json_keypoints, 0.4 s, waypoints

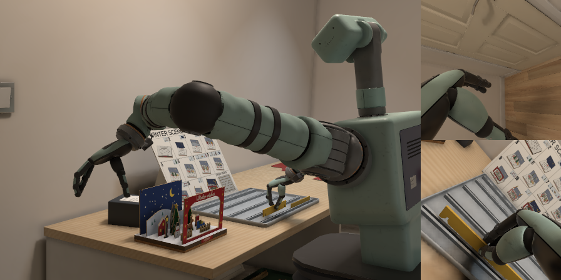R 476 -410 47, 5 0 -100, 100 0 5, 0, tips 13 33 104, 18 44 106, 3 45 105. L 478 431 233, -23 29 -93, -73 -68 -3, 81, tips 13 10 103, 18 -89 104, 3 -90 105. Base. Camera -344 1350 508, 52 -85 -13, -85 -53 4
{"right": {"points": [470.1, -410.1, 166.8, 466.5, -409.8, 46.5, 486.5, -409.8, 47.5], "thumb": [13.1, 33.2, 104.1], "index": [18.3, 44.3, 105.9], "middle": [3.3, 44.6, 105.3]}, "left": {"points": [505.8, 395.5, 343.9, 441.2, 396.2, 231.0, 514.8, 464.8, 234.2], "thumb": [12.9, 10.4, 103.1], "index": [18.2, -89.1, 104.3], "middle": [3.4, -89.6, 105.5]}, "base": [0.0, 0.0, 0.000]}

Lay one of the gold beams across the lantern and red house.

{"right": {"points": [502.6, -286.9, 247.9, 498.8, -287.4, 127.5, 517.6, -280.3, 128.6], "thumb": [14.9, 44.0, 100.2], "index": [17.5, 37.9, 103.6], "middle": [4.0, 41.1, 103.7]}, "left": {"points": [506.0, 395.7, 343.8, 441.3, 396.5, 230.9, 514.9, 465.1, 234.0], "thumb": [12.9, 10.7, 103.1], "index": [18.2, -89.3, 104.3], "middle": [3.4, -89.8, 105.4]}, "base": [-0.1, 0.2, 0.000]}
